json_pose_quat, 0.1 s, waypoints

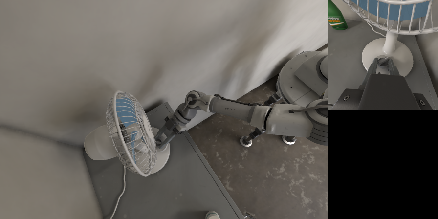R 746 -147 54, 82 7 -56, 8 -100 0, 31. Camera 686 58 749, -4 -42 -91, -85 49 -19
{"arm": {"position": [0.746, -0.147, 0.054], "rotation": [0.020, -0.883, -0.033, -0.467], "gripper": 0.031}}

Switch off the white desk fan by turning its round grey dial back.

{"arm": {"position": [0.747, -0.149, 0.054], "rotation": [0.042, -0.882, -0.077, -0.463], "gripper": 0.000}}
